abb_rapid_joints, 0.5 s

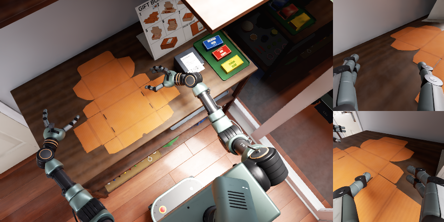R joints 23 12 79 58 -56 38, 697 -185 919, 69 58 -44, 64 -77 -3, 80, tips 0 -49 145, 12 48 147, -12 48 147. L joints 37 17 51 75 -49 7, 770 276 922, 76 -53 -37, -62 -76 -19, 126, tips 0 75 145, 12 -73 147, -12 -73 147. Torso joints 719. Base. Camera 158 93 2089, 28 -20 -94, -56 -83 1
T_ROB_R: MoveAbsJ [22.7,11.6,78.6,58.2,-55.8,38.4], vmax, fine, tool0;
T_ROB_R: g_MoveTo 79.7;
T_ROB_R: Set_thumb [0.0,-49.1,145.4];
T_ROB_R: Set_index [11.5,47.7,146.6];
T_ROB_R: Set_middle [-11.5,47.8,146.6];
T_ROB_L: MoveAbsJ [37.5,17.3,50.6,75.1,-49.1,6.9], vmax, fine, tool0;
T_ROB_L: g_MoveTo 126.1;
T_ROB_L: Set_thumb [0.0,75.3,145.3];
T_ROB_L: Set_index [11.5,-73.4,147.0];
T_ROB_L: Set_middle [-11.5,-73.4,147.0];
Set_torso [718.6];
Set_base [0.0,0.0,0.0];

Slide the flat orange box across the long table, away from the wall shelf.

T_ROB_R: MoveAbsJ [19.8,12.1,75.8,63.1,-53.7,31.5], vmax, fine, tool0;
T_ROB_R: Set_thumb [0.0,-48.9,145.1];
T_ROB_R: Set_index [11.5,48.1,146.6];
T_ROB_R: Set_middle [-11.5,48.1,146.6];
T_ROB_L: MoveAbsJ [35.5,17.1,46.9,80.5,-48.7,-1.1], vmax, fine, tool0;
T_ROB_L: Set_thumb [0.0,75.6,145.6];
T_ROB_L: Set_index [11.5,-73.7,146.9];
T_ROB_L: Set_middle [-11.5,-73.7,146.9];
Set_base [0.0,-0.2,0.0];
